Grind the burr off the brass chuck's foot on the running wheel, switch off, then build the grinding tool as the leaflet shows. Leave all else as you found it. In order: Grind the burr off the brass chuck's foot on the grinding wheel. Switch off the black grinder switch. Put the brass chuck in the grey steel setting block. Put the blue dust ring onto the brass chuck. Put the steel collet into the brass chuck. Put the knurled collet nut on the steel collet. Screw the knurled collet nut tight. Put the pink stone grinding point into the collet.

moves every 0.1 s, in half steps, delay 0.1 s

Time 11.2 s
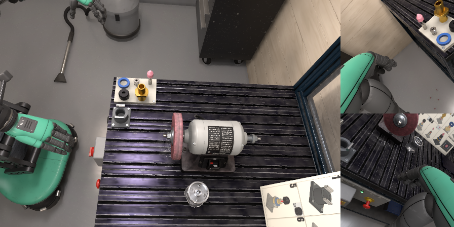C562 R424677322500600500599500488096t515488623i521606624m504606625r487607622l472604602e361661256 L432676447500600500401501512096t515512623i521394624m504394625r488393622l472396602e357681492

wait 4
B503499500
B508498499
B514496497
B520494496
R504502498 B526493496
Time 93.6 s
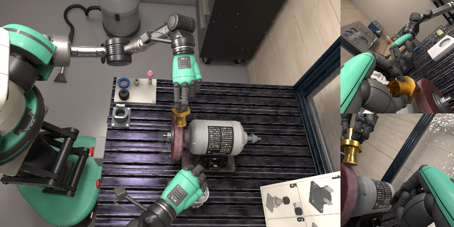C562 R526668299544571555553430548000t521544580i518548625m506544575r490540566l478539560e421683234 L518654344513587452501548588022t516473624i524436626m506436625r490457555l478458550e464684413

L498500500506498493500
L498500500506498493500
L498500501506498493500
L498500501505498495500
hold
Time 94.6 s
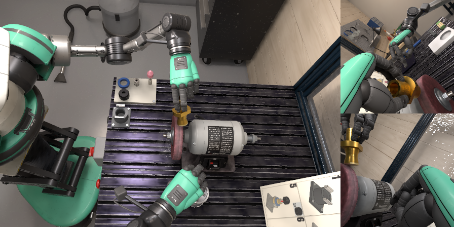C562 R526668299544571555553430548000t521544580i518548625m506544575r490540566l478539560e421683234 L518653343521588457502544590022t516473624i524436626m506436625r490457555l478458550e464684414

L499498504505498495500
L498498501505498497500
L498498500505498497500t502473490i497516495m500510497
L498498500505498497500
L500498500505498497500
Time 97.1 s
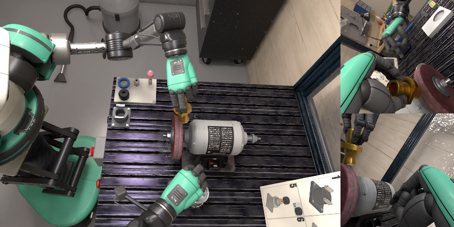C562 R526668299544571555553430548000t521544580i518548625m506544575r490540566l478539560e421683234 L518654344530592476499525597022t514472624i523436626m508435625r490457555l478458550e465678414

L498498500504500501500
L498498500506500501500
Lt503474491i498515495m499511496
L500498500506498501500
L500498500506498501500
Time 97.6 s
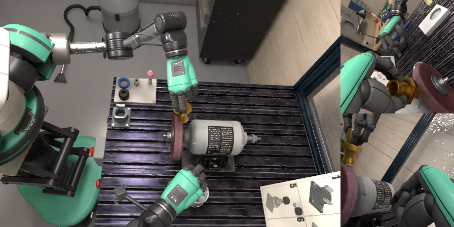C562 R526668299544571555553430548000t521544580i518548625m506544575r490540566l478539560e421683234 L518654344529594480498522598022t514472624i523436626m507435625r490457555l478458550e466676413

L500498500506500501500
L498498500504500501500
L498498500506500501500
L498498500505500503500t504474490
L500498500505500503500
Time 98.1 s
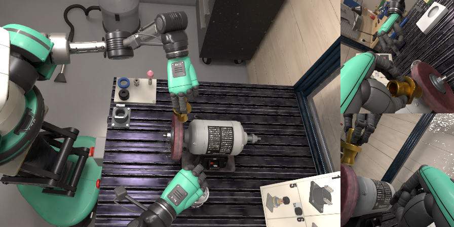C562 R526668299544571555553430548000t521544580i518548625m506544575r490540566l478539560e421683234 L518654344527595484497517598022t514472624i523436626m507435626r490457555l478458550e466674412

L500498500503500503500
L500498500506500501500
L500498502505500503500
L500498502505500503500
L500498500503500503500
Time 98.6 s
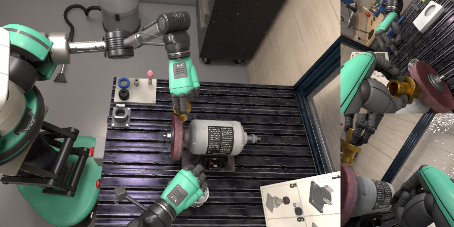C562 R526668299544571555553430548000t521544580i518548625m506544575r490540566l478539560e421683234 L518654344524596488497513599022t515472624i523436626m507435626r490457555l478458550e467672410

L500498498503500503500
L498498500503500503500
L498498500505500503500
L500498500505500505500
L500498500505500505500
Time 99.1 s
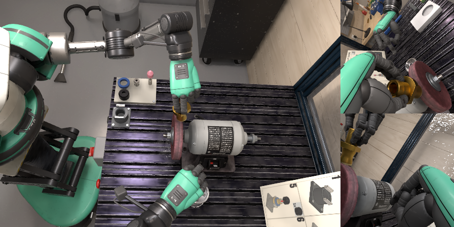C562 R526668299544571555553430548000t521544580i518548625m506544575r490540566l478539560e421683234 L518653344522597491497510599022t515472624i523435626m507435626r490457555l478458550e467670409

L500498502503500505500
L500498502503500503500
L500498500503502505500
L500498500503502505500
L500498500503500505500
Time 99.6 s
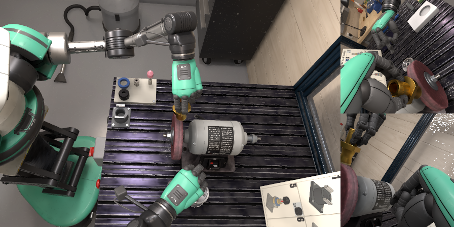C562 R526668299544571555553430549000t521544580i518548625m506544575r490540566l478539560e421683234 L518653344517598493497508600022t515472624i523436626m507435626r490457555l478458550e467668407

L500498500503500505500
L500498500503500505500
L500498500503500505500
L500498500503500505500
hold
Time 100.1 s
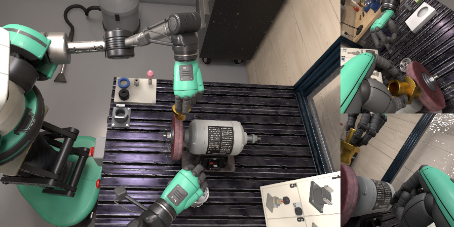C562 R526668299544571555553430548000t521544580i518548625m506544575r490540566l478539560e421683234 L518653344513599495497506600022t515472624i523436626m507435626r490457555l478458550e468666405

hold
L498498501
hold
L499494504498502501500
L500490508493502503500
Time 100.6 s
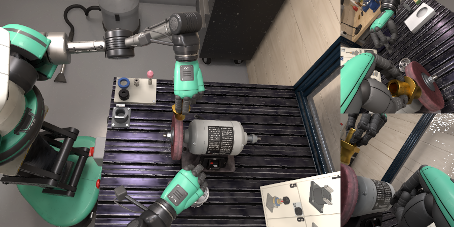C562 R526668299544571555553430548000t521544580i518548625m506544575r490540566l478539560e421683234 L518653344512599495497506600022t515472624i523436626m507435626r490457555l478458550e468665405

L501484513488502506500
L502480517484502507500
L502478519482502506500
L500480516484502507500m499512495
L500484510489502504500
